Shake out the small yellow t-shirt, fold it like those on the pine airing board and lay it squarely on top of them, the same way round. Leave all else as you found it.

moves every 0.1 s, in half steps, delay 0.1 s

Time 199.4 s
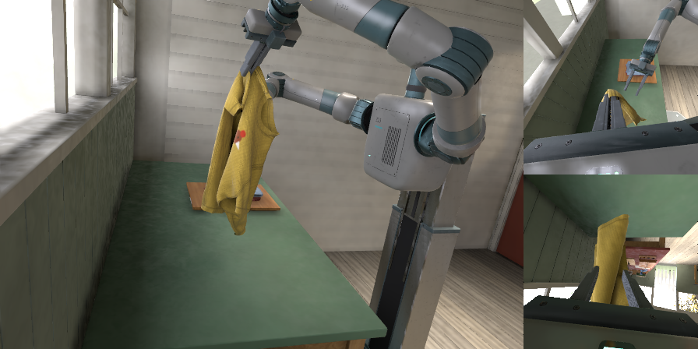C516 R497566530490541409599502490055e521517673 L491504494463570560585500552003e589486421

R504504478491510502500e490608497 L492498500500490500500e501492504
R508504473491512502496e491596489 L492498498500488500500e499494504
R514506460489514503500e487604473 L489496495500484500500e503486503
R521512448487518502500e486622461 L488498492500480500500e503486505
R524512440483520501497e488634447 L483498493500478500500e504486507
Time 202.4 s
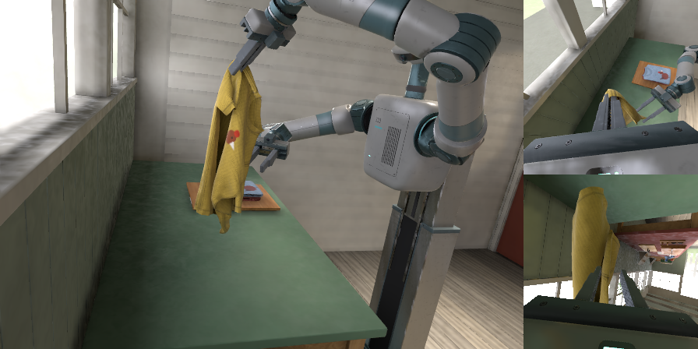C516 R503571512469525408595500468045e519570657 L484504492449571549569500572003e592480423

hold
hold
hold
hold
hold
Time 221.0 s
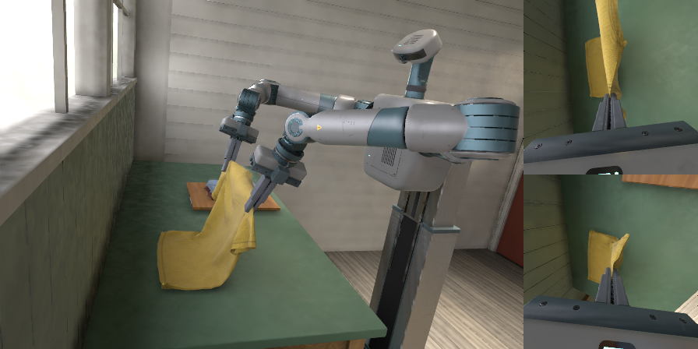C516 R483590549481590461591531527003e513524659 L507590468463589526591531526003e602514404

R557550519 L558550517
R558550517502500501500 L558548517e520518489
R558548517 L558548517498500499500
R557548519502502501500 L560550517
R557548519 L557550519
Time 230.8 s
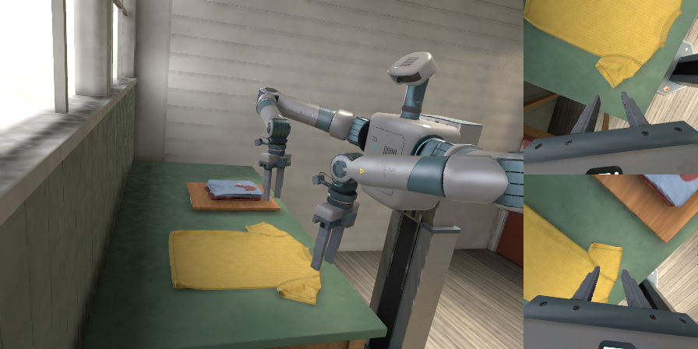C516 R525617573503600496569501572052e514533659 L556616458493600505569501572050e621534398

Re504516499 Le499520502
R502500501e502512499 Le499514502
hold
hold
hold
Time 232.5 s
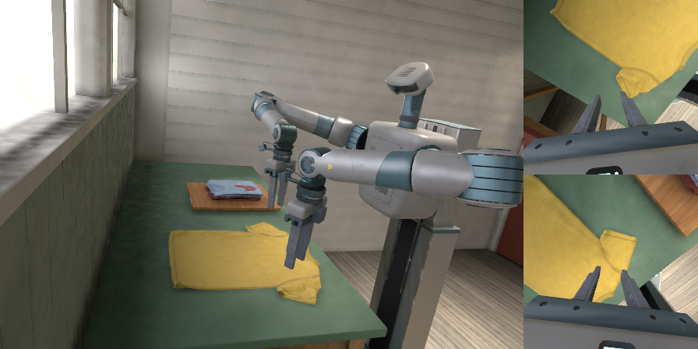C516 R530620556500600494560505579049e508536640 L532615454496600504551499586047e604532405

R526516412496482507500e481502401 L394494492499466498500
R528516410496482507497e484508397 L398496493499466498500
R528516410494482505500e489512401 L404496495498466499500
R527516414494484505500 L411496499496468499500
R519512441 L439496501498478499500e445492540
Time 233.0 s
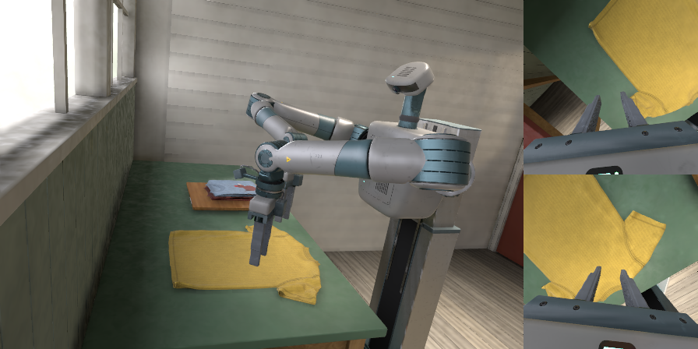C516 R535623536497600491549509587046e505537618 L510614453498600502527499596047e586531414

Le469480528
R504500493498498501500 Le488470519
R507500490498498501500 L491496504498494501497
R513506462497492503500 L463496504498484499500
R520514431497488503500 L437500503499476498500
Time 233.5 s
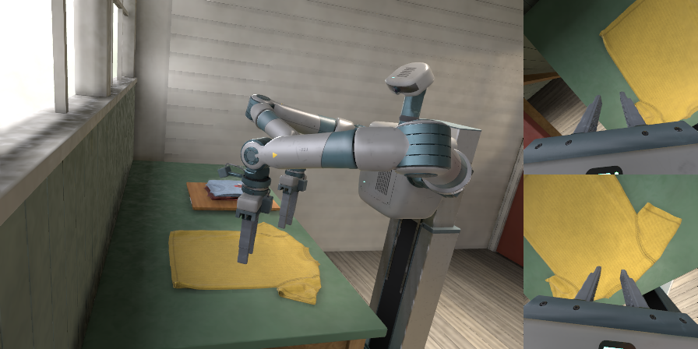C516 R537625530496599489546511588046e505538612 L504614453499600501519500598044e581527420

R523520413496484505500 L422502504499472498500
R525520405497484503500e509520405 L421502506499472498500
R527518406497484503500e513518406 L419502512498474499500
R525520405498484501500e516522407 L420504518499476502500
R523522405499486502500e521524406 L419510522499476502500
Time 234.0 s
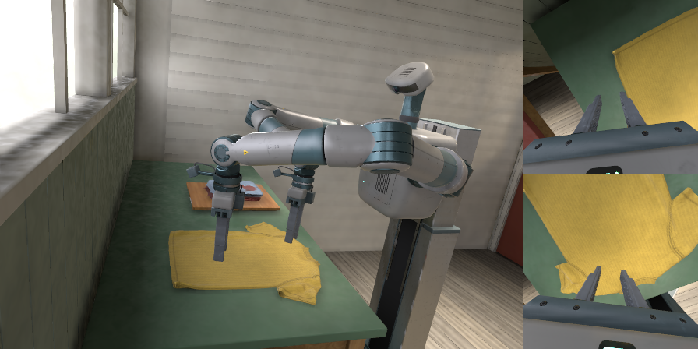C516 R542629510495599488535513593046e507542591 L486615454501600500499500600044e567530432

R522524402500486500500e525526407 L420516525499476502500
R521524400498486499500 L424522526499478502500
R520524402498484499500 L432524526498478501500
R520524402498484501500 L443528525498478501500
R522524402500486500500 L456530523499478502500
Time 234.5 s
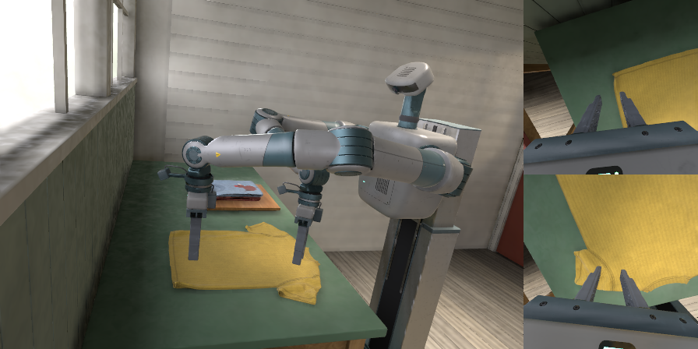C516 R547635486497599487523513596046e514547571 L469621459501600500480500598044e553538447

R524526403504488499500 L472536519499482502500
R522526409509492498500 L485542515499486502500
R521524421513496498500 L495550511
R518520437515498498500 L500552506
R513514456515500498500 L500544506e489530516
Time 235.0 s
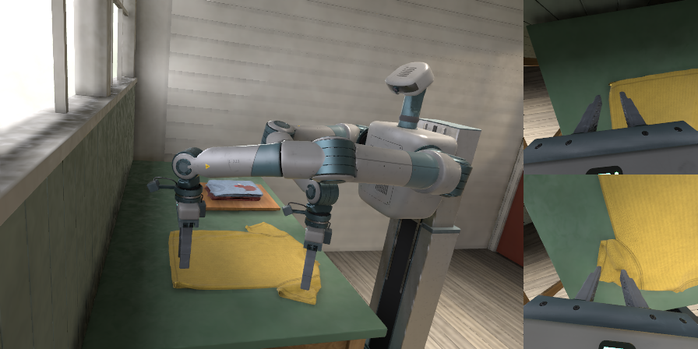C516 R551641469499600495519505598046e526554550 L466630461500600500472500596044e549546452

R508508471511500499500 L501530504
R504504487
R503500497
L503500503
hold
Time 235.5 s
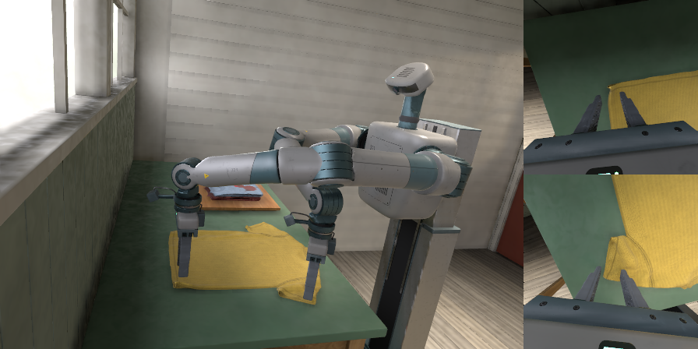C516 R552642465500600500519500598046e531556545 L465634462500600500472500596044e549548453

hold
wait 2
R499496504 L503496503
hold
hold
L503496503
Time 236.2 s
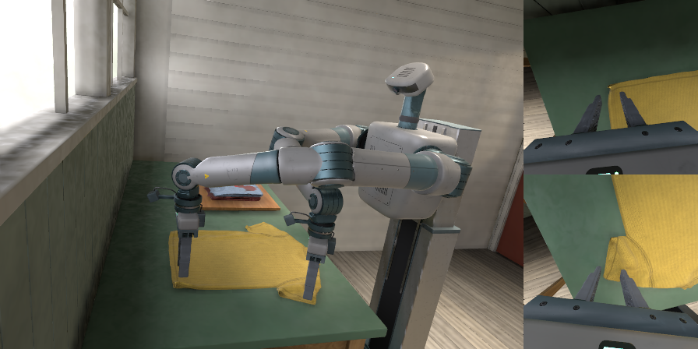C516 R552642465500600500519500598046e530556545 L466634462500600500472500596044e549548453

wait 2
R501500502500500500497 L503502503
L503508503
R501504502 L505516504
R503506505 L505520506
R503510505 L505526506
R502510507 L505530506
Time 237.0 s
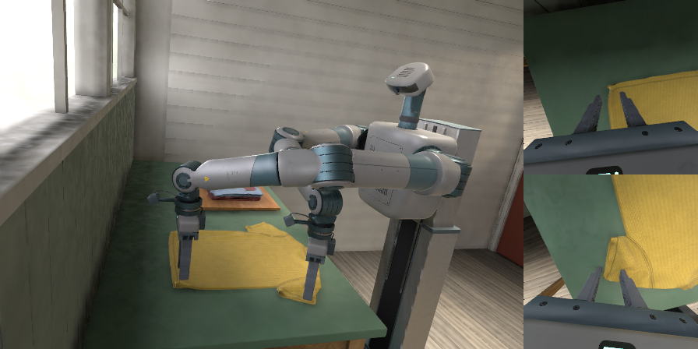C516 R552643465500600500519500598043e530557545 L466637462500600500472500596044e549550453

R500512506 L507532506500498500500
R501510504 L507532506
R503510505 L507528506e492518512
R503508505 L505524506e492516514
R503506505 L503516505e489512518
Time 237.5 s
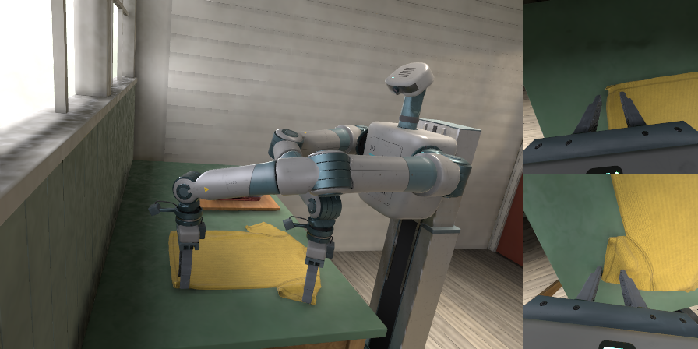C516 R552646466500600500519500598043e530558545 L467645463500600500472500596044e548553453

L503512505e495516511
L503506503
hold
hold
R501498502
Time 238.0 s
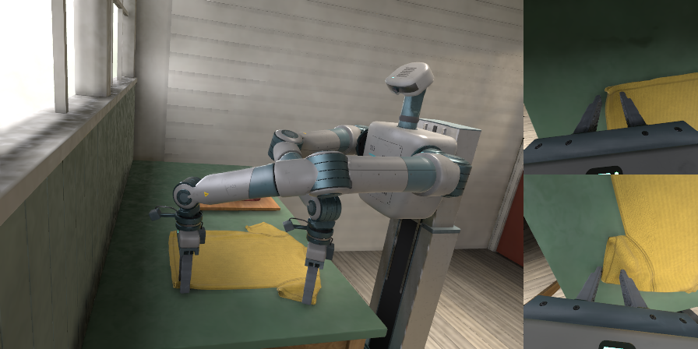C516 R552647466500600500519500598043e530559545 L467647463500600500472500596044e548554454

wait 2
R501502502
L503502503
R501504502 L503504503
R501504502 L503504503
R501504502 L501504502
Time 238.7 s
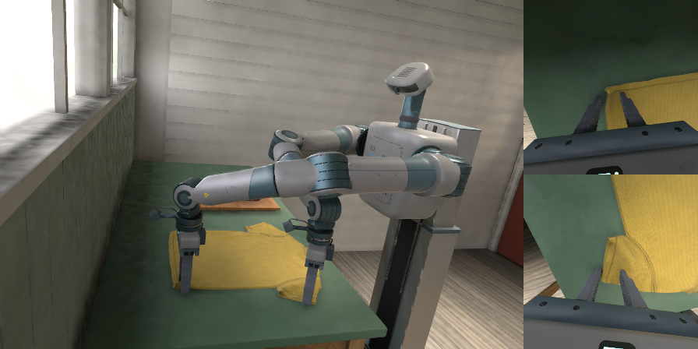C516 R552647466500600500519500598043e530559545 L467647463500600500472500596044e548554454

R499504502
hold
R501504502498500499494 L503502503498500499493
R501502504
R501502504498500499494 L501502504498500499493
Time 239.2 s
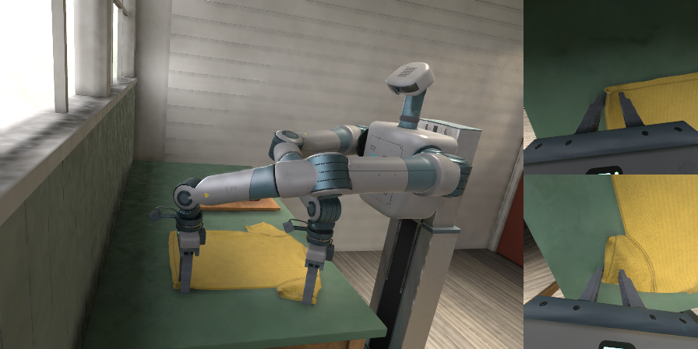C516 R552648466500600500519500598036e530559545 L467648464500600500472500596037e548554454

R500502506 L501504504
R502502507500500500495 L500504506500500500494
hold
R502504507499500502495 L502504507498500499495
R502502507 L502504509
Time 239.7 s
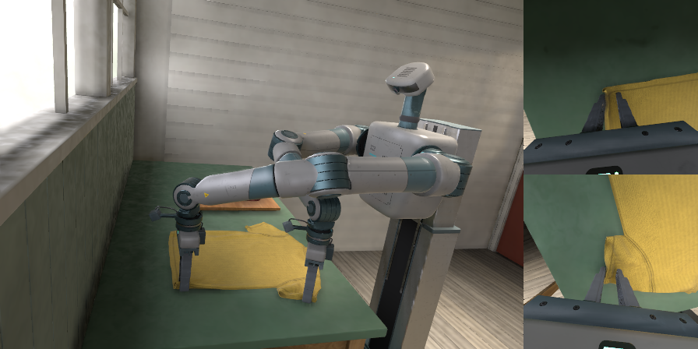C516 R552648467500600500519500598020e529559546 L466648464500600500471500596021e548555454

R502502509500500500495 L502504507498500499494
L502504509
R502504507500500500495 L502504507500500500495
R502504507 L502504509
R502502509500500500497 L502502509500502500497
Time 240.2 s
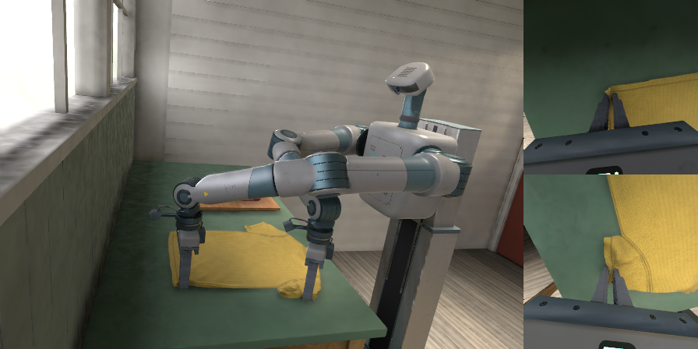C516 R552647468500600500519500598011e529559546 L466648465500600500471500596010e548554455

L502504509
R502504509 L502504509
R502504509 L501504511
R502502509
L502502509
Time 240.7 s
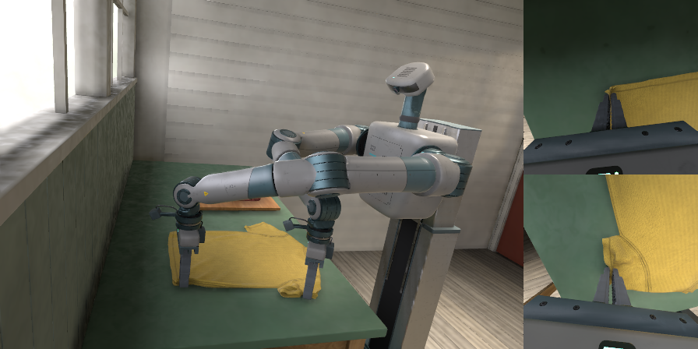C516 R552647469500600500519500598007e528559547 L466648466500600500472500596004e547555455

hold
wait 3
R501502504500498500500
R500494506496496499500 L503500505498500499500
R502484509492494500500 L502496507
R501468513488490499500 L502490509496500501500
